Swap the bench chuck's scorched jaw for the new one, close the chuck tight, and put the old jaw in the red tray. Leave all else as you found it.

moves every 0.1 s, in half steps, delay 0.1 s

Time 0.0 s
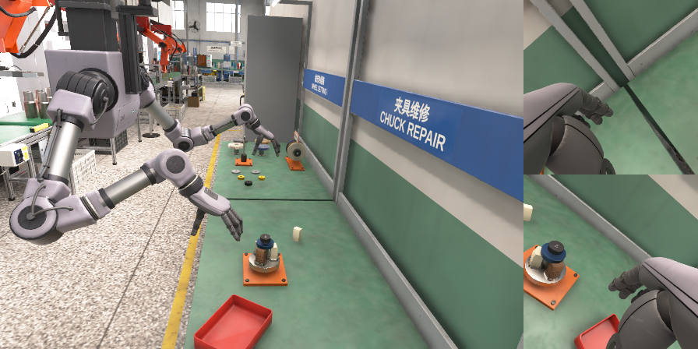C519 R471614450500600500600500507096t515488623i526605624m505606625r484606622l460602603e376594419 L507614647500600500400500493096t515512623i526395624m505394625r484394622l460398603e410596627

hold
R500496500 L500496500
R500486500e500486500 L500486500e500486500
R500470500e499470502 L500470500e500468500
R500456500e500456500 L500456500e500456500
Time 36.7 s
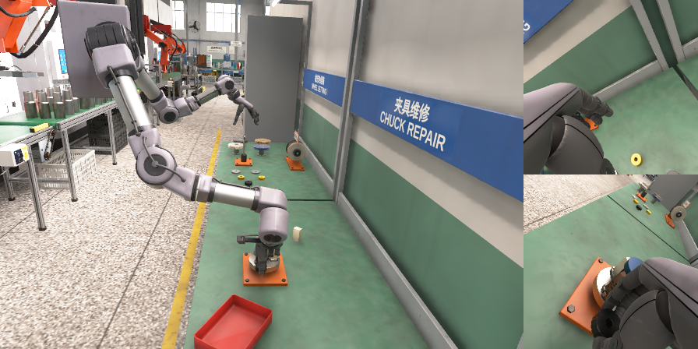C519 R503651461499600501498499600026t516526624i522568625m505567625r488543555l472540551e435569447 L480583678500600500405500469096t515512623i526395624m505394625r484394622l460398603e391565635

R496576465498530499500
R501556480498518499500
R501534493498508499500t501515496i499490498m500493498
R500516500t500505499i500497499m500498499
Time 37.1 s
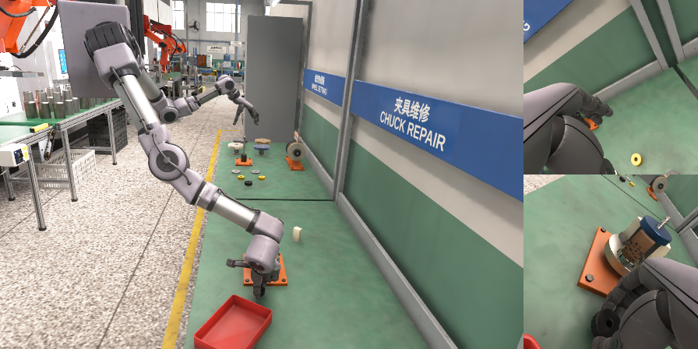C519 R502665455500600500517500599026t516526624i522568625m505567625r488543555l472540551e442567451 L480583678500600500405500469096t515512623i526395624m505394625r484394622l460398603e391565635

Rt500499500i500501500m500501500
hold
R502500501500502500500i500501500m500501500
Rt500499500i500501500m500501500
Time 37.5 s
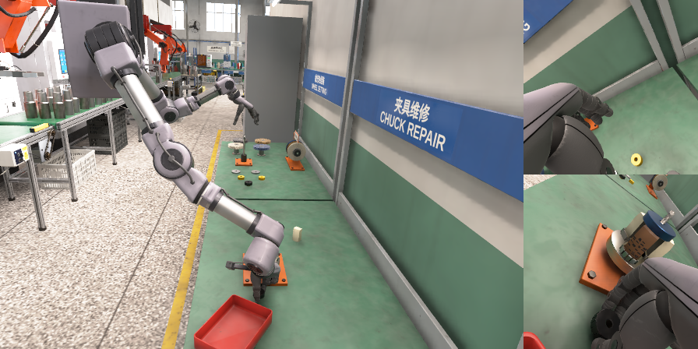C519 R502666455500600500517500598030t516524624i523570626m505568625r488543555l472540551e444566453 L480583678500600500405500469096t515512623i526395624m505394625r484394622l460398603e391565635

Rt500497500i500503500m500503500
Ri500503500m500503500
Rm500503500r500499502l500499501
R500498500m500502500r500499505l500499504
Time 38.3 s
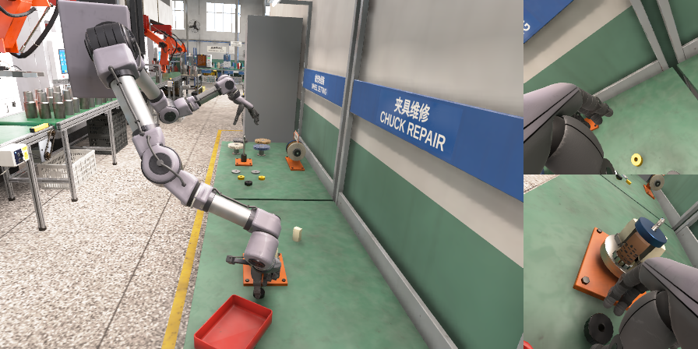C519 R502661455500600500520500598047t515516624i523578626m505578625r489540563l473538556e438569449 L480583678500600500405500469096t515512623i526395624m505394625r484394622l460398603e391565635

R501408517500530500500t500490500i501509500m500510500
R501398520501534498500m500506500
R501394520501534498500
R503392521502536501500
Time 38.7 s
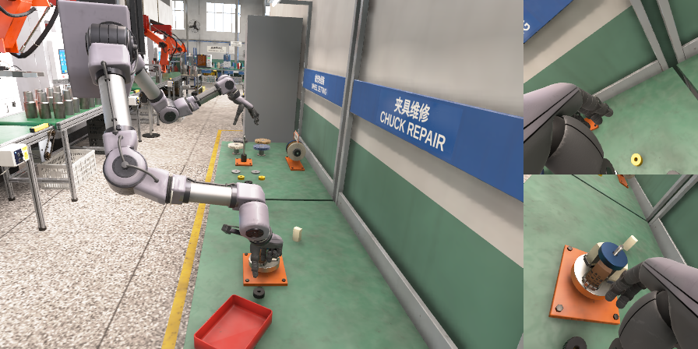C519 R503641458500600499540501592069t515505624i524588626m505589625r489540566l473538559e421568434 L480583678500600500405500469096t515512623i526395624m505394625r484394622l460398603e391565635

R505398528503536500500
R505404534503538500500
R505420546500538500500
R507434559500538500500
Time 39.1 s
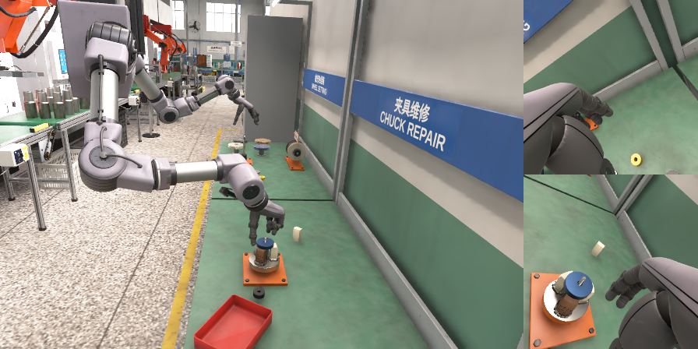C519 R503621464500600500563500578069t515505624i524589626m505589625r489540566l473538559e413561423 L480583678500600500405500469096t515512623i526395624m505394625r484394622l460398603e391565635

R511460576501538498500
R512486587500538500500
R510516586500538500500
R508542570500536500500
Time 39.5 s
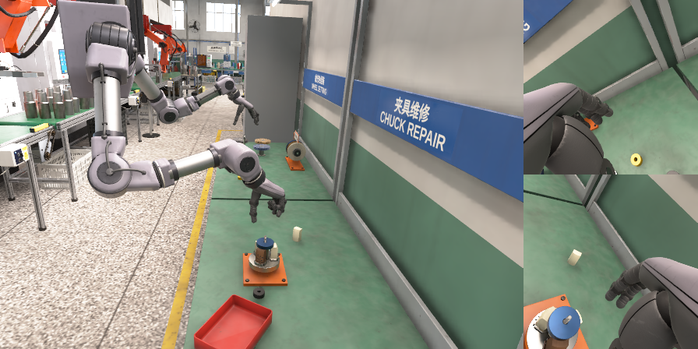C519 R505614480500600500581500558069t515505624i524589626m505589625r489540566l473538559e410572437 L480583678500600500405500469096t515512623i526395624m505394625r484394622l460398603e391565635

R505570544500536500500
R502590523500536500500
R499598510498532499500
R499592504498526499500t500503500m500499500
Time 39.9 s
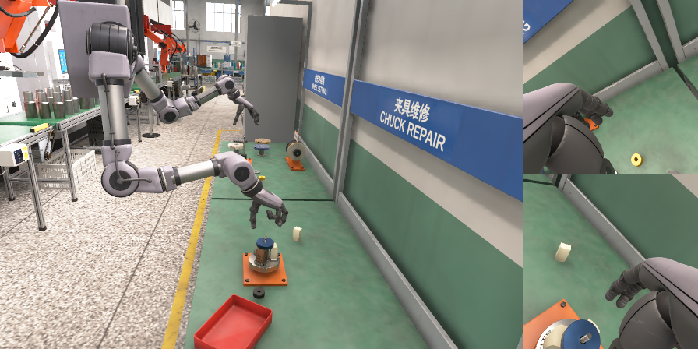C519 R506629488499600501594500535069t515505624i524589626m505589625r489540566l473538559e405583462 L480583678500600500405500469096t515512623i526395624m505394625r484394622l460398603e391565635

R500572500498516499500t500506500i500497500m500496500
R500552497t500509500i499493500m500492500
R500528497500502500500t500510500i499491500m500490500
Rt500504500i499490500m500495500
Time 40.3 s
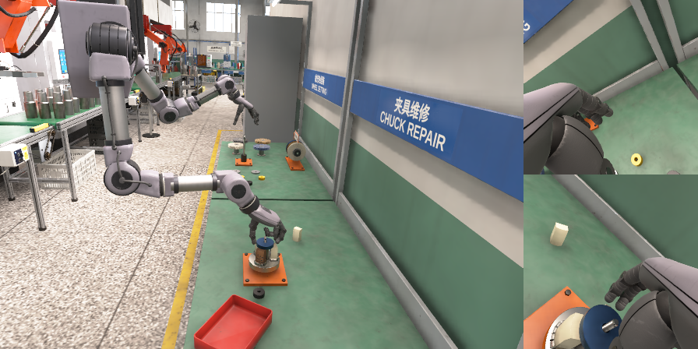C519 R506642489500600500597500526057t515511624i524584626m505583625r489540566l473538559e404584469 L480583678500600500405500469096t515512623i526395624m505394625r484394622l460398603e391565635

Rt500499500i500496500m500499500
Rt501505500i500499500m500498500
Rt501515499i500496500m500494499r500501498l500500498
Rt502523497i499492499m500490498r500500497
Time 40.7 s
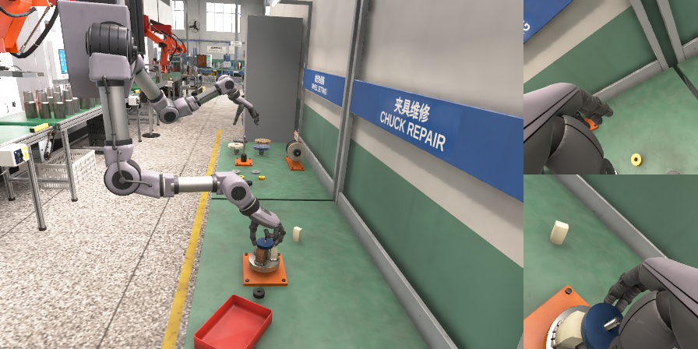C519 R506643489500600500597500525053t515512624i524580626m505581625r489540566l473538559e404584470 L480583678500600500405500469096t515512623i526395624m505394625r484394622l460398603e391565635

Ri499490498r500500497l500500497
R500488500t501522496i499488498m500487497r500500497
R500470500r500500497l500500498
R500450500500502500500r500500497l500500498
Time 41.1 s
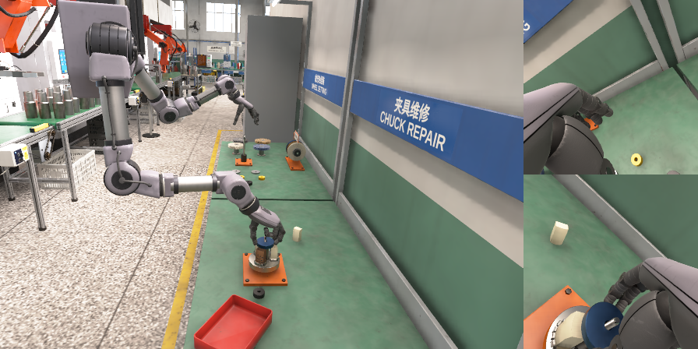C519 R506641489500600500597500525051t515514624i523580625m505580625r489540562l473538556e404584469 L480583678500600500405500469096t515512623i526395624m505394625r484394622l460398603e391565635

R501438498500504500500r500501497l500500498
R512450474500514500500
R528472440500524500500r500501498l500501498
R539496415499532502500
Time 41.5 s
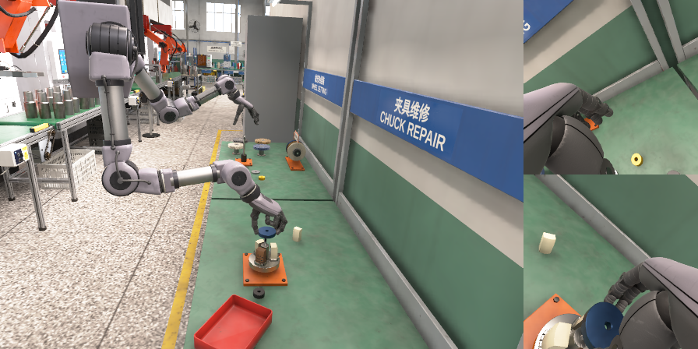C519 R508631485500600501598500518051t514514624i523580625m505580625r488541558l473538554e404584467 L480583678500600500405500469096t515512623i526395624m505394625r484394622l460398603e391565635

R539516412499534502500t502522496r500501498l500501498
R535540422498536499500
R532558430498536499500
R528574437500534500500r500501499l500501499
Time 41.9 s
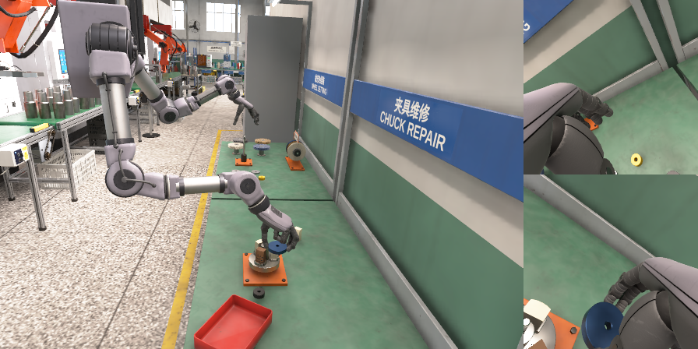C519 R515636468499600500600501494050t514514624i523580625m505580625r488542556l473539552e410581458 L480583678500600500405500469096t515512623i526395624m505394625r484394622l460398603e391565635

R526580443498534499500
R523584449498532499500
R521590452498532499500
R518580458498528499500
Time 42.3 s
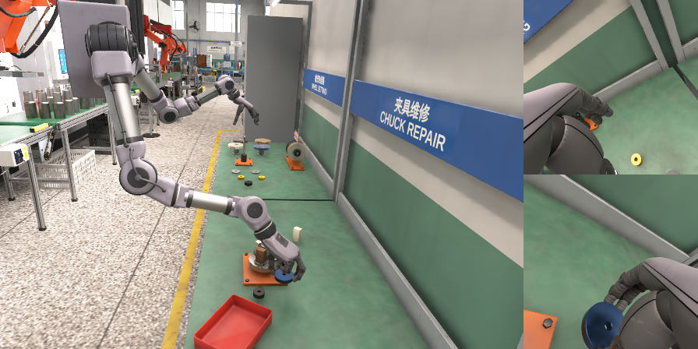C519 R521653456499600500595501470050t514514624i523580625m505580625r488543555l472540551e418580461 L480583678500600500405500469096t515512623i526395624m505394625r484394622l460398603e391565635

R515566468498524499500
R510552479500516500500
R504536493t502520497i499490499m500489498l500501500
R500520500500502500500t501509499i500495500m500495499
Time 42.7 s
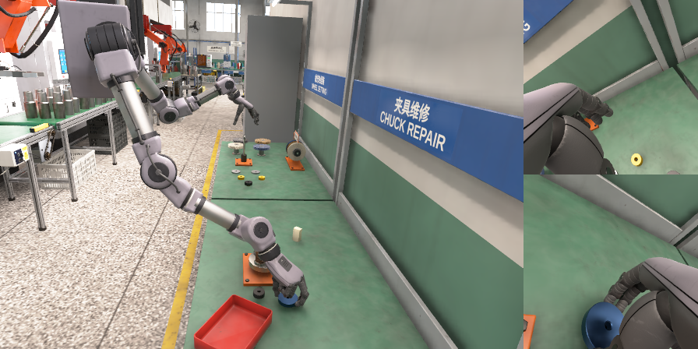C519 R523665449499600500590501456050t514514624i523580625m505580625r488543555l472540551e430578466 L480583678500600500405500469096t515512623i526395624m505394625r484394622l460398603e391565635

R499510502498502499500t500499500i500501500m500500501l500499500
Rm500501500l500499500
R499502502i500501500
Rt500501500i500501500m500502500
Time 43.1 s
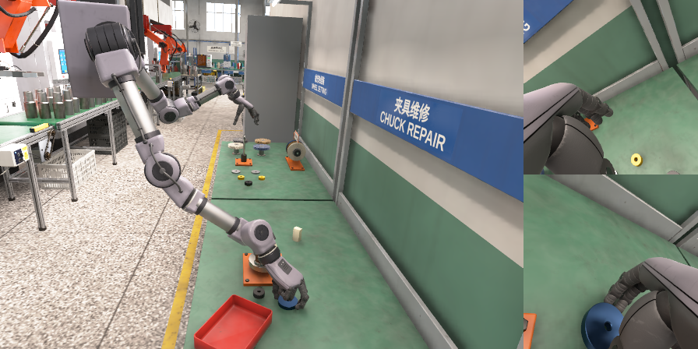C519 R524667449500600500590500455054t514512624i524581625m505581625r488543555l472539551e432577468 L480583678500600500405500469096t515512623i526395624m505394625r484394622l460398603e391565635

Rt500499500i500502500m500502500
Rt500497500i500504500m500504500
Rt500498500i500501500m500502500
R499488502t500494500i500503500m500505500r500499501l500500501
R497470503t501499500i500499500m500501500r500497510l501498508
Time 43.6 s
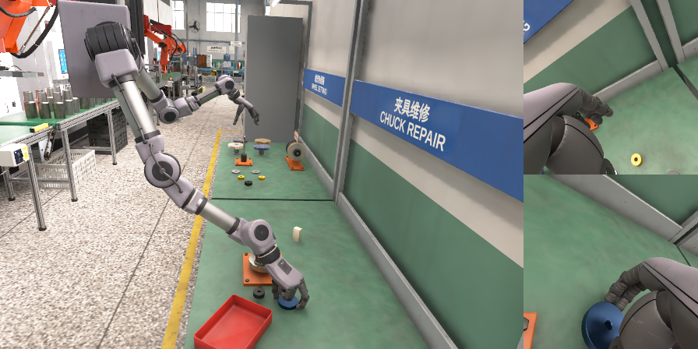C519 R523667450500600500590500455058t514511624i524584625m505584625r488543555l472539551e432577468 L480583678500600500405500469096t515512623i526395624m505394625r484394622l460398603e391565635

R491448513t501505500i500496500m500495500r500497511l501498509
R481430528m500491500
R475418542i500495500m500495500l500500502
R474414546t500504500i500495500m500495500
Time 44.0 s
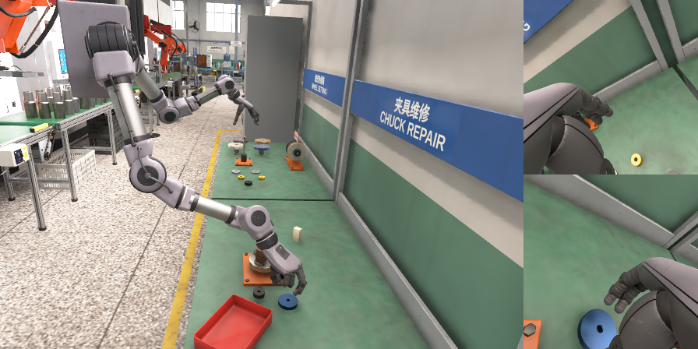C519 R521655454500600500589499455052t515514624i524581625m505579625r489540566l473537560e423580464 L480583678500600500405500469096t515512623i526395624m505394625r484394622l460398603e391565635

R472414547t500504500i500495500
R470414550t500499500i500499500m500499500
R463424561t500508499i500495499m500496499r500500498l500500499
R460438568502498501500t500501500i500499500m500499500r500500499l500501500
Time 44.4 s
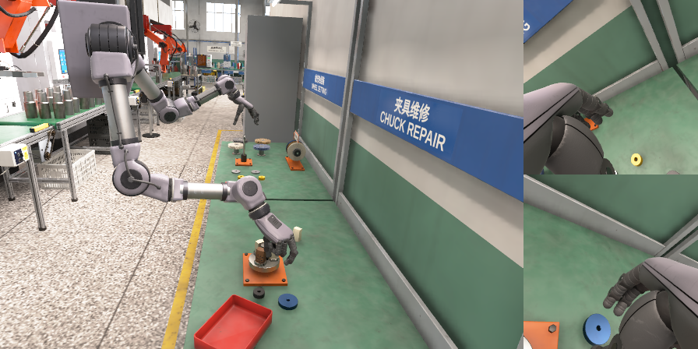C519 R515637463501600500589499455045t515516624i523576625m505576625r489540566l473537560e412582463 L480583678500600500405500469096t515512623i526395624m505394625r484394622l460398603e391565635

R453464579t500505500i500497500m500497500
R450498579t500498500i500501500m500501500r500500501l500500501
R459534565i500501500m500501500
R477564539
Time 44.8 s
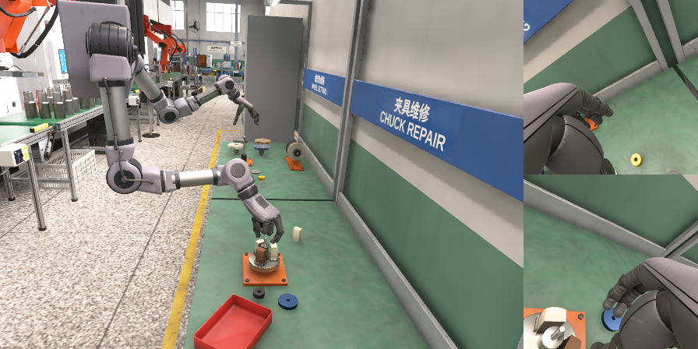C519 R505632479500600500590500456040t515519624i523574625m505574625r489540566l473538560e403585474 L480583678500600500405500469096t515512623i526395624m505394625r484394622l460398603e391565635

R494566513
R499554504
R500540500t500504500i500496500m500496500
R500534500t500508500i499493500m500493500
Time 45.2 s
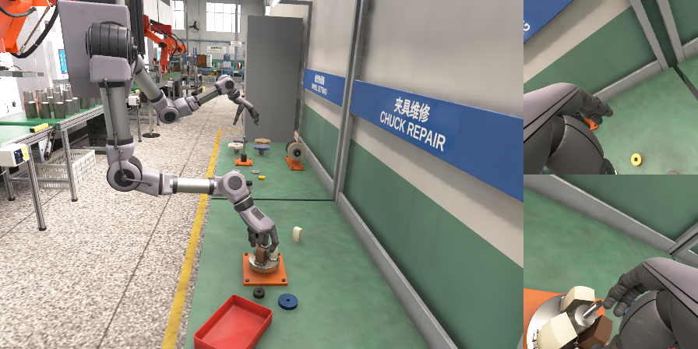C519 R503645482500600500590500456042t515518624i523575625m505575625r489540566l473538560e401585480 L480583678500600500405500469096t515512623i526395624m505394625r484394622l460398603e391565635

R501522498t500510500i499490500m500490500
R500510500t500501500i500499500m500499500l500500499
Rt500507499i500497499m500497499r500500499l500500498
Rt501514496i500494498m500494497r500500497l500500497
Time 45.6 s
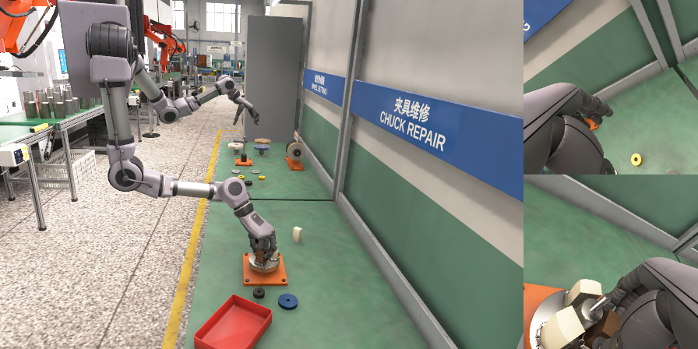C519 R503648482500600500590500456028t515525624i522568625m505568625r489540566l473538559e402585480 L480583678500600500405500469096t515512623i526395624m505394625r484394622l460398603e391565635

Rt502521494i499489498m500490497
Ri499490498r500500497l500500498
Ri499489497m500490497r500500497l500500498
R500488500l500500498
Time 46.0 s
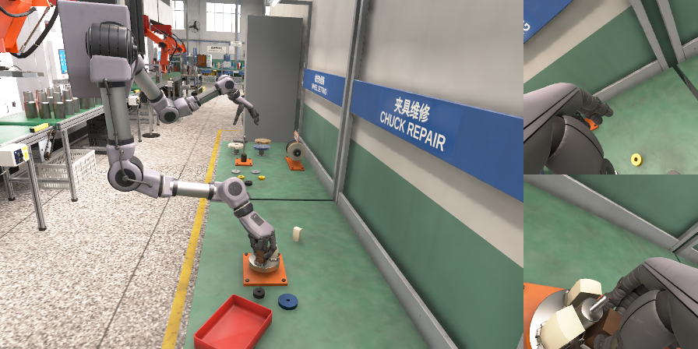C519 R503648482500600500590500456023t515529624i522567625m505566625r489540563l473538556e402585480 L480583678500600500405500469096t515512623i526395624m505394625r484394622l460398603e391565635

R500470500r500500497l500500498
R501450498l500500498
R500438494r500501497l500501498
R493446468
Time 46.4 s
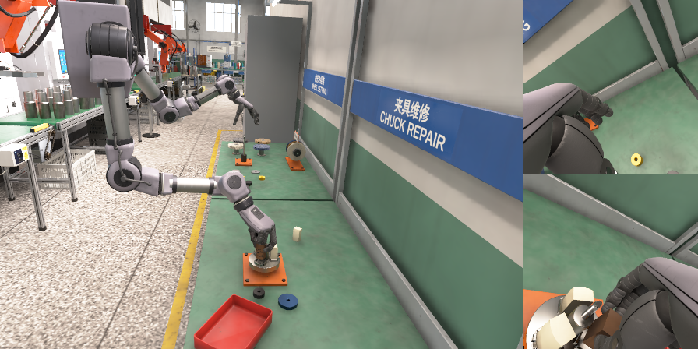C519 R503641482500600500590500456023t515528624i522566625m505566625r489540559l473538554e401585479 L480583678500600500405500469096t515512623i526395624m505394625r484394622l460398603e391565635

R484466430
R477486404r500501498l500501498
R477496393500502500500
R477506395
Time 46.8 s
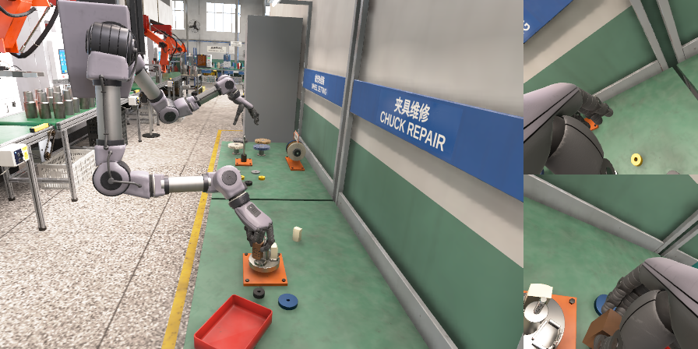C519 R500635467500600500590500456023t515528624i522566625m505566625r488541557l473539552e398584467 L480583678500600500405500469096t515512623i526395624m505394625r484394622l460398603e391565635

R477512398
R479520399
R479526399
R477530404500502500500
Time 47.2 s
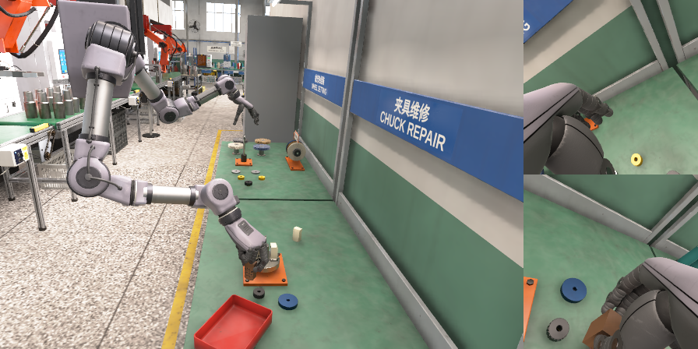C519 R495638446500600501590500456023t515528624i522566625m505566625r488542556l472539551e394576444 L480583678500600500405500469096t515512623i526395624m505394625r484394622l460398603e391565635

R478530409
R483526427
R488520447
R492512469
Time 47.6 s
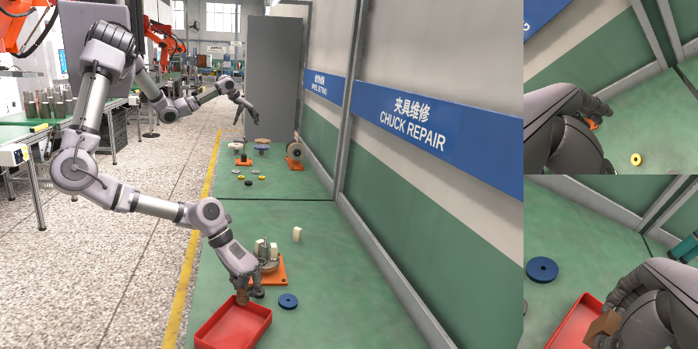C519 R491644429500600501589500455023t515528624i522566625m505566625r488542556l472539551e393568430 L480583678500600500405500469096t515512623i526395624m505394625r484394622l460398603e391565635

hold
hold
hold
R500518500
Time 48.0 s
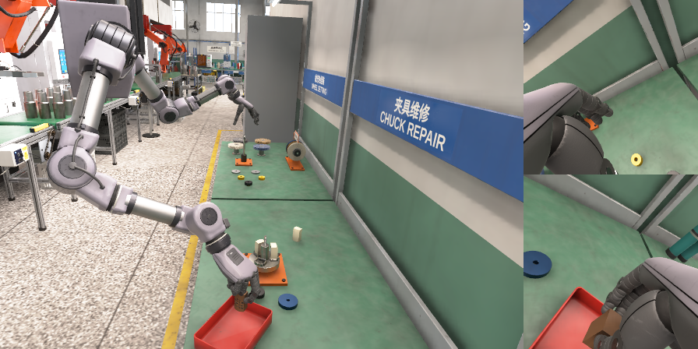C519 R490645426500600501589500455023t515528624i522566625m505566625r488542556l472539551e392566428 L480583678500600500405500469096t515512623i526395624m505394625r484394622l460398603e391565635

R500538500500498500500
R499554502
R500556500
R501548498
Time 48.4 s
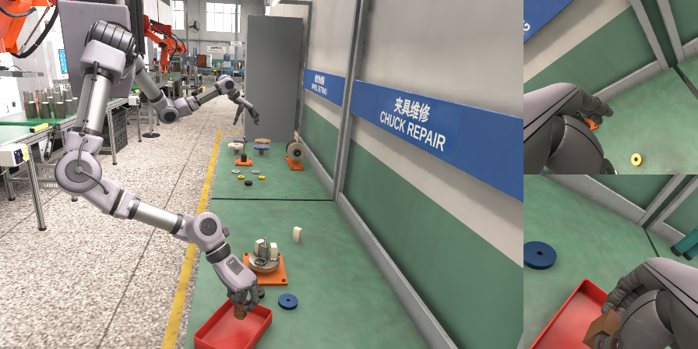C519 R490653426500600501590500456023t515528624i522566625m505566625r488542556l472539551e394570433 L480583678500600500405500469096t515512623i526395624m505394625r484394622l460398603e391565635

R500532500t501514496i499493498m500494498r500501500l500501500
R500514500500498500500t500505499i500498499m500498499
R500504500t500499500i500501500m500501500r500499500l500499500
Rr500499500l500499500
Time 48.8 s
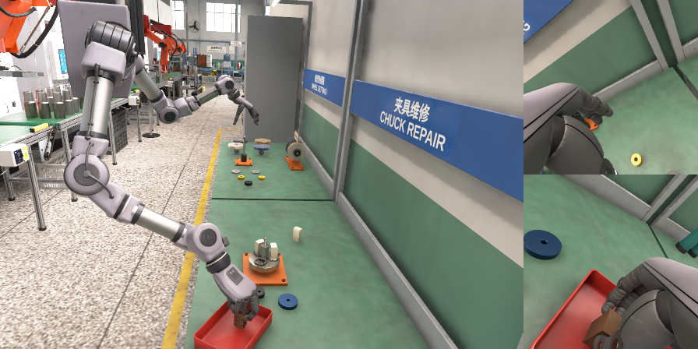C519 R490659426500600501590500456024t515527624i522567625m505566625r488543556l472540551e396573438 L480583678500600500405500469096t515512623i526395624m505394625r484394622l460398603e391565635

Ri500501500m500501500
Rt500499500i500501500m500501500
Rt500498500i500503500m500503500
R500498500i500502500m500502500
R500482500t500495500i500504500m500504500r500500502l500500501
R500462500t500494500i500505500m500505500r500499505l500499504
R501438498500506500500r500499506l500499505
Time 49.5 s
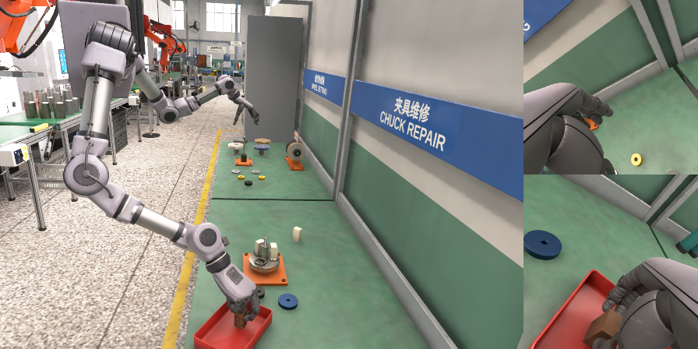C519 R490658426500600501590500456032t515524624i523570625m505570625r488541556l472539551e395573437 L480583678500600500405500469096t515512623i526395624m505394625r484394622l460398603e391565635

R502420501500514500500r500499506l500499505
R503406508500524500500i500501500m500501500r500500505l500499504
R506406521500530500500l500500503
R515424550500532500500r500500502l500500502
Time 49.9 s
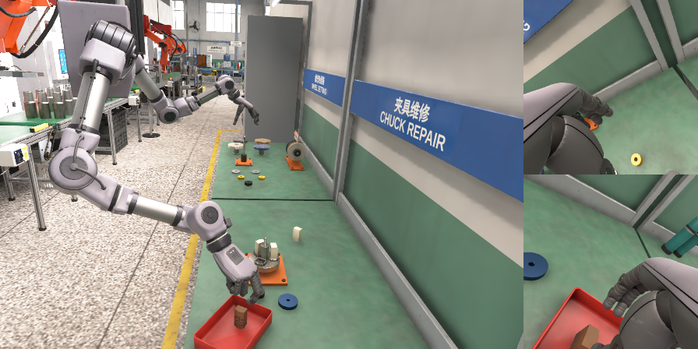C519 R491642427500600501585500448041t515519624i523575625m505575625r489540564l473538557e393567428 L480583678500600500405500469096t515512623i526395624m505394625r484394622l460398603e391565635

R523448578499534502500
R527472597499534502500
R530486603500530500500
R530496603500528500500
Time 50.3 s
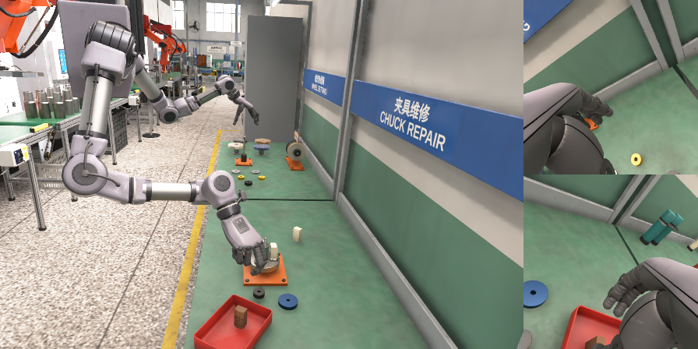C519 R494630440501600500571500429041t515519624i523575625m505575625r489540566l473538559e396575440 L480583678500600500405500469096t515512623i526395624m505394625r484394622l460398603e391565635

R532500607500528503500
R532500607500528503500
R530500600500526500500
R527502594500526500500
